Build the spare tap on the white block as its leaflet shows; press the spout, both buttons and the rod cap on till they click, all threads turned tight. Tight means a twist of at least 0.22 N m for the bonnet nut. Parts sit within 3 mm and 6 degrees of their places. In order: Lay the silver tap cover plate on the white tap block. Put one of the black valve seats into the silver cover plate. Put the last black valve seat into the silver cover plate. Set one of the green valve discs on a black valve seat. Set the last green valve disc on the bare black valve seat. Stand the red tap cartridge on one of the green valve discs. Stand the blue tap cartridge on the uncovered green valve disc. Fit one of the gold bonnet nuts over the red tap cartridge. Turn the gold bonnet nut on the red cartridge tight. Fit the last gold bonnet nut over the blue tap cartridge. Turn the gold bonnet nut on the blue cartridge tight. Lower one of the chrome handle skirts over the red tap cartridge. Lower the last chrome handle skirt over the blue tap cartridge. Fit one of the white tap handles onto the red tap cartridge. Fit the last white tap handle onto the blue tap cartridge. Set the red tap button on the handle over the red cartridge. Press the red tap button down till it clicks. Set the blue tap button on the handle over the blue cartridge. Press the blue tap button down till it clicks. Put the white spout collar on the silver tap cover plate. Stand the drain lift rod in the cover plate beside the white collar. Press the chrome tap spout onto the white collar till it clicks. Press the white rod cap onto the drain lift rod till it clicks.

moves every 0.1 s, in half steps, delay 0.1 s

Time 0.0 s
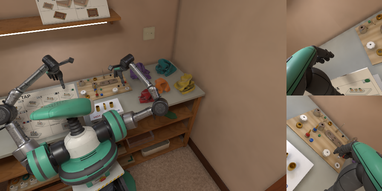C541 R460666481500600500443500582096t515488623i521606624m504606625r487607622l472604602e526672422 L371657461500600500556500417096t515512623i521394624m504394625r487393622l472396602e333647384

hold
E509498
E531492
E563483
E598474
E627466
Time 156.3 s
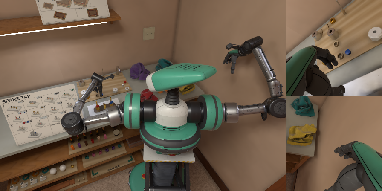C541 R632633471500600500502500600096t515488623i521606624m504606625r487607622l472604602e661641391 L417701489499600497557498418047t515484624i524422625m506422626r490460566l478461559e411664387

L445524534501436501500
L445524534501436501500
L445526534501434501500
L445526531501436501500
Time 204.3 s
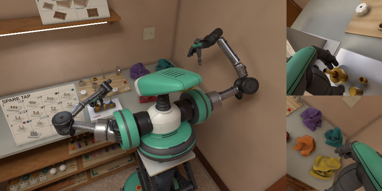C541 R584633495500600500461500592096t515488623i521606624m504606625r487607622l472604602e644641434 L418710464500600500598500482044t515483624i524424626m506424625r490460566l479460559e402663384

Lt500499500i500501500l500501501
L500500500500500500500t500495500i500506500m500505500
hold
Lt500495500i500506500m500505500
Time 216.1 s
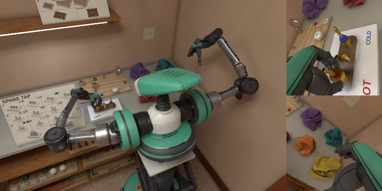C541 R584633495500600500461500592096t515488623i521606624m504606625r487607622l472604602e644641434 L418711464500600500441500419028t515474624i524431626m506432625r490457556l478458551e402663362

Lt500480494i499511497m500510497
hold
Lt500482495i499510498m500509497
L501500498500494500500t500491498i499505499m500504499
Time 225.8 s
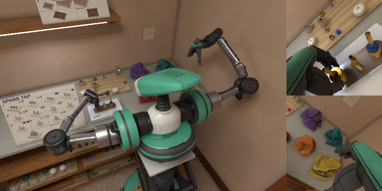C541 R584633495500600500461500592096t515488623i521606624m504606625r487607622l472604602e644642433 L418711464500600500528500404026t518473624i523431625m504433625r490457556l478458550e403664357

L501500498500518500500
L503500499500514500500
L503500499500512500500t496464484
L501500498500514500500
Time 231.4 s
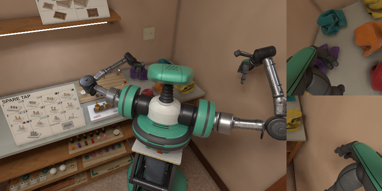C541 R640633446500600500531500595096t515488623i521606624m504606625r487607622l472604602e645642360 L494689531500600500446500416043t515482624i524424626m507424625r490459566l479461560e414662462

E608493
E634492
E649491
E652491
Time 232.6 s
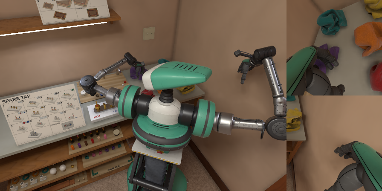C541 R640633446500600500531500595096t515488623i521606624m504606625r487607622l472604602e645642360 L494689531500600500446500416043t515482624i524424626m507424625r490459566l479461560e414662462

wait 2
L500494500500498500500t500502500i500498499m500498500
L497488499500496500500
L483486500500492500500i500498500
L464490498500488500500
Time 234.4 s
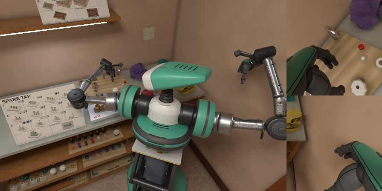C541 R640633446500600500531500595096t515488623i521606624m504606625r487607622l472604602e645642360 L433698532501600500511500401047t515484624i524422626m507422625r490459566l479461560e404663429

L405532560499462503500
L411534568500464500500
L415534575501464502500
L415534575501464502500
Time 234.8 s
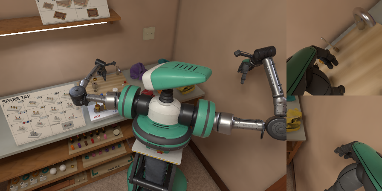C541 R640633446500600500531500595096t515488623i521606624m504606625r487607622l472604602e645642360 L417704543501600500533499406047t515484624i524422626m507422625r490459566l479461560e405663435

L416534576501462502500
L418532575501464502500
L428530568501468502500
L437526560501472502500
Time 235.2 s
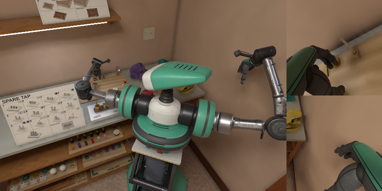C541 R640633446500600500531500595096t515488623i521606624m504606625r487607622l472604602e645642360 L398712560501600499558499419047t515484624i524422626m507422625r490459566l479461560e410664454

L452522547501476502500
L464518536501482502500
L480516523501488502500
L491514511501494502500
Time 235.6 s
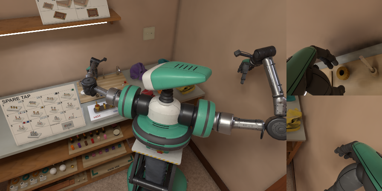C541 R640633446500600500531500595096t515488623i521606624m504606625r487607622l472604602e645642360 L389716567501600499569499427047t515484624i524422626m507422625r490459566l479461560e415666464

L498508504
hold
hold
hold
L499506503500498500500
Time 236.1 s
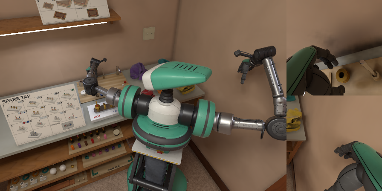C541 R640633446500600500531500595096t515488623i521606624m504606625r487607622l472604602e645642360 L389717568500600500569500428047t515484624i524422626m507422625r490459566l479461560e415666465

L500512507
L498522508
L499528506
L499530503503500501500
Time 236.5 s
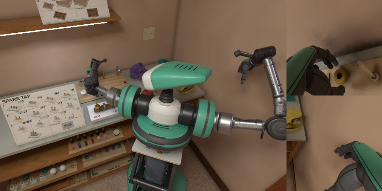C541 R640633446500600500531500595096t515488623i521606624m504606625r487607622l472604602e645642360 L389720569500600500570500428047t515484624i524422626m507422625r490459566l479461560e416667466

L500524500
L500516500
L500510500
hold
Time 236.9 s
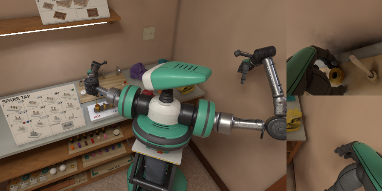C541 R640633446500600500531500595096t515488623i521606624m504606625r487607622l472604602e645642360 L389725569500600501570501429047t515484624i524422626m507422625r490459566l479461560e416668466

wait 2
Lt500495500i500505500m500504500
hold
Li500501500m500504500
Lt500495500m500504500
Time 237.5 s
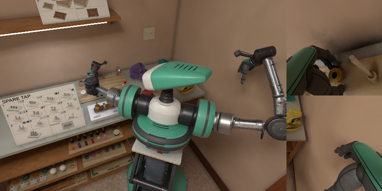C541 R640633446500600500531500595096t515488623i521606624m504606625r487607622l472604602e645642360 L389725569500600501570501429042t515481624i524424626m507426625r490459566l479461560e416668466

Lm500504500
Lt500496500m500504500
Lt500495500m500504500
Lm500504500
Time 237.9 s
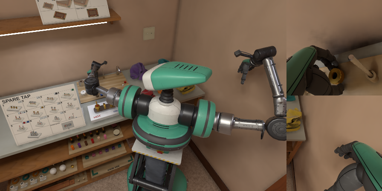C541 R640633446500600500531500595096t515488623i521606624m504606625r487607622l472604602e645642360 L389725569500600501570500428038t515479625i524423626m507430625r490459566l479461560e416668466

Lt500495500m500504500
Lt500498500i500501500m499500500
Lt501487497i499507499m499505498r500500499l500500499
Lt502476493i499512498m499510496r500500497l500500497
Lt503469490i498515497m500514495l501500497
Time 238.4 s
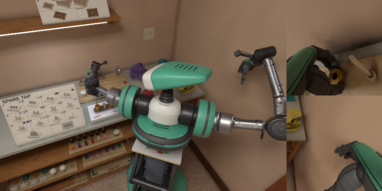C541 R640633446500600500531500595096t515488623i521606624m504606625r487607622l472604602e645642360 L389725569500600501570500428035t515478625i524425625m506431625r490459566l479461560e416668466

Lt502473491m500515494r500500497
Lt501473491i499510498m500518494r500500497l501499497
hold
Lr500500497
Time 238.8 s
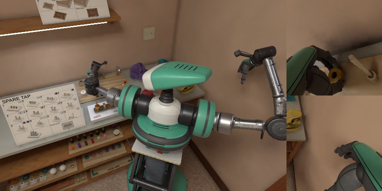C541 R640633446500600500531500595096t515488623i521606624m504606625r487607622l472604602e645642360 L389725569500600501570501429028t516474624i523432625m506431625r490459561l479460555e416668466

L500498500r500500497l500500498
L500492500
L500482500t500476492i499507498m499516494r500499497l500500498
L502470496t500481495i499504499m499513495l500499498
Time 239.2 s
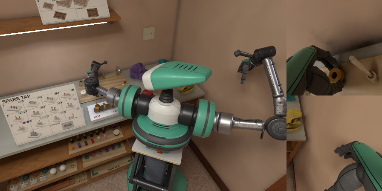C541 R640633446500600500531500595096t515488623i521606624m504606625r487607622l472604602e645642360 L389723570500600501570501428028t516474624i524432625m506431626r490459558l479460553e416668466

L508462494500502500500
L519462489500504500500t500481495r499499499
L535468481500506500500t500478493i499506498m500515494l500499499
L551474472500508500500t500475492i499507498m500516493r499499499
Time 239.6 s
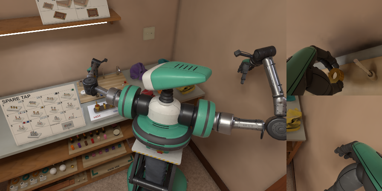C541 R640633446500600500531500595096t515488623i521606624m504606625r487607622l472604602e645641360 L393716567500600501568501427028t516474624i523432625m506431626r490458557l478459551e414666463

L564476466499508498500t501472490i499509497m500518492r500499499
L572476461499510498500
L581474455499510498500
L587474450500510500500i499508498
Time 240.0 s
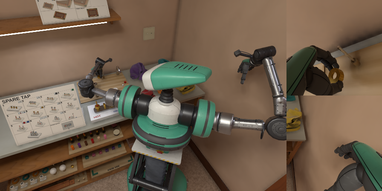C541 R640633446500600500531500595096t515488623i521606624m504606625r487607622l472604602e645641360 L407711560500600501563501423028t515474624i523432624m506431625r490457556l478458551e410664454

L593472449500512500500
L595470448497512499500e489498473
L598468448497512499500e492500481
L601470449499512498500e494502487
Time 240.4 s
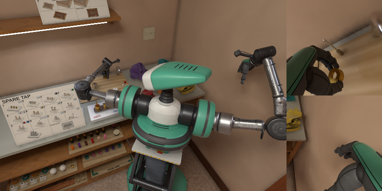C541 R640634446500600500531500595096t515488623i521606624m504606625r487607622l472604602e645642360 L426706549499600501557501418028t515474624i523432624m506431625r490457556l478458551e408663448

L599468447499512498500e496500491
L599470447499514498500t500473491
L600472451499514498500
L603474456497512499500
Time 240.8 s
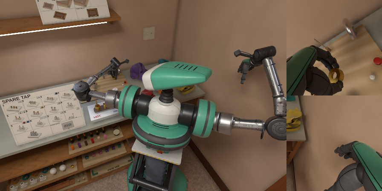C541 R640633446500600500531500595096t515488623i521606624m504606625r487607622l472604602e645641360 L443700539500600502550502414028t515474624i523432624m506431625r490457556l478458551e407663446

L606474460497512499500
L607476461499512498500
L608476463499512498500
L610478466499512498500
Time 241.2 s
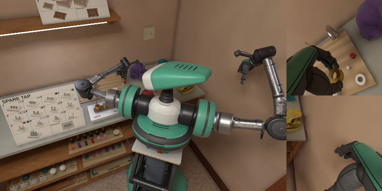C541 R640633446500600500531500595096t515488623i521606624m504606625r487607622l472604602e645641360 L467695530500600501542501409028t515474624i523432624m506431625r490457556l478458551e410663455

L610480469500514500500
L609482472500514500500
L610480474500512500500e554486579
L611480475499512498500
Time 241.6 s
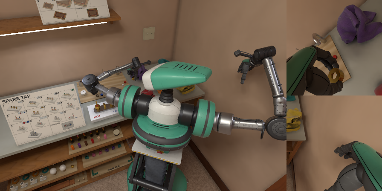C541 R640633446500600500531500595096t515488623i521606624m504606625r487607622l472604602e645641360 L489691524500600501534501406028t515474624i523432624m506431625r490457556l478458551e419662470

L610480474500512500500
L610484474500512500500
L610482474499512498500e584476566
L602482476499512498500e578458551
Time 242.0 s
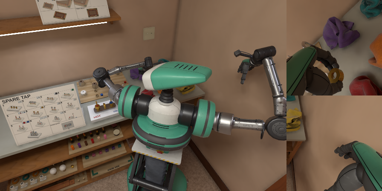C541 R640633446500600500531500595096t515488623i521606624m504606625r487607622l472604602e645641360 L512687519500600501526501403028t515474624i523432624m506431625r490457556l478458551e435658485

L591484477500510500500e568446536
L574488481500508500500e559444523
L560492486499506498500e546454515
L541500489499506498500e531470506
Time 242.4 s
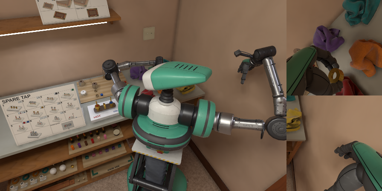C541 R640634446500600500531500595096t515488623i521606624m504606625r487607622l472604602e645642360 L528685514500600501520501402028t515474624i523432624m506431625r490457556l478458551e448648491

L521506495e514478500
L506508498
hold
hold
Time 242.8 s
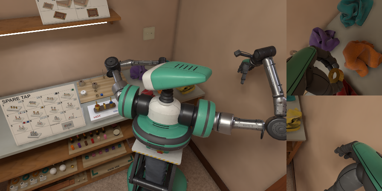C541 R640633446500600500531500595096t515488623i521606624m504606625r487607622l472604602e645642360 L531686514501600501519500402028t515474624i523432624m506431625r490457556l478458551e449645491

L500498500
hold
B500500502
B500500510
B499500521
B499500533
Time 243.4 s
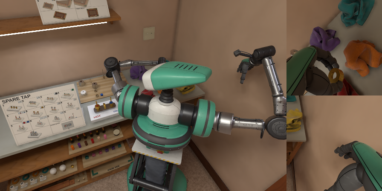C541 R639633449500600500528500596096t515488623i521606624m504606625r487607622l472604602e646642364 L528686514500600501521501402028t515474624i523432624m506431625r490457556l478458551e447645489

B499500543
B499500553
L500500500 B498500562
B498500570
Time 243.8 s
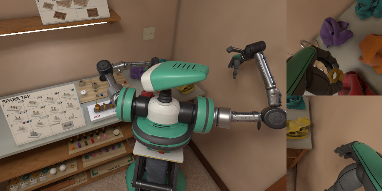C541 R630634464500600500514500599096t515488623i521606624m504606625r487607622l472604602e649642380 L511686512500600501535500406028t515474624i523432624m506431625r490457556l478458551e434645476

B498500576
B498500581
B498500583
B498500585
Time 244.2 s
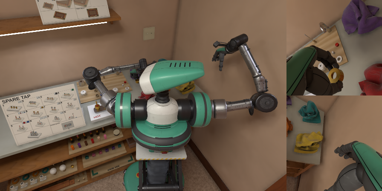C541 R612633484500600500492500600096t515488623i521606624m504606625r487607622l472604602e649642407 L485686505500600501555500417028t515474624i523432624m506431625r490457556l478458551e418645453

B498501584
B498501583
Lm499519491 B498500578
B498500573
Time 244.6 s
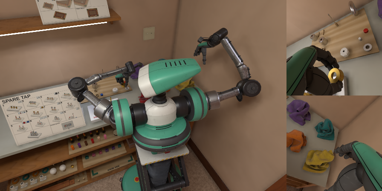C541 R591633499500600500471500596096t515488623i521606624m504606625r487607622l472604602e644641429 L463686494500600501571500430028t515474624i523432624m506431625r490457556l478458551e409645432

B498500567
B498500559
B499500550
B499500539
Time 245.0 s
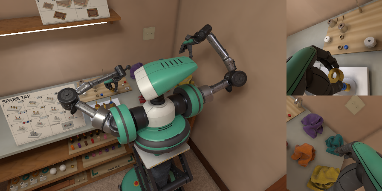C541 R569633509500600500453500588096t515488623i521606624m504606625r487607622l472604602e634641454 L444686479500600501584500445027t515474624i523432624m505432625r490457556l478458551e404645404

B500500528
B499500516
Lt500479493i499505499m501516493
Lt499482495i499503500m501515494
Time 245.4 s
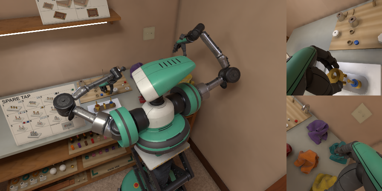C541 R562633512500600500448500586096t515488623i521606624m504606625r487607622l472604602e630641459 L440686474500600501586500450027t515474624i523432624m505432625r490457556l478458551e403645398

hold
Lm499514494
Lt500480494i500504499r500499500
hold
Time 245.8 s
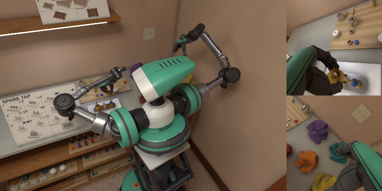C541 R563633511500600500448500586096t515488623i521606624m504606625r487607622l472604602e630642459 L440686474500600501586500450029t513475624i523432625m507432625r490457556l478458551e403645398

Lt501479494m500515494
Lt502478494m500516494
Li499505499
Lt502477493
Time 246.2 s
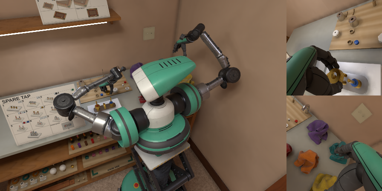C541 R563633511500600500448500586096t515488623i521606624m504606625r487607622l472604602e630642459 L440686474500600501586500450028t514475624i523433625m507431625r490457556l478458551e403645398

hold
E489501
E466504
E434508
E400512
